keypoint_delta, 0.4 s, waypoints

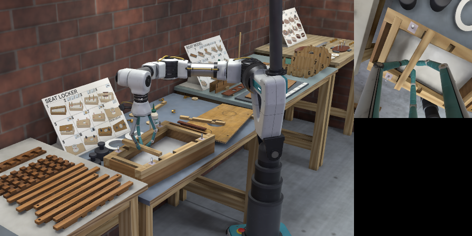R -138 846 1782, 1 100 1, 61 -1 80, 23, tips 0 -20 200, 12 9 199, -15 10 199. Base. Camera 971, 0 37 93, 100 -1 0

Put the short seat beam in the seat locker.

R501503501508499512491500488t500506498i497495498m501497499 B500500500
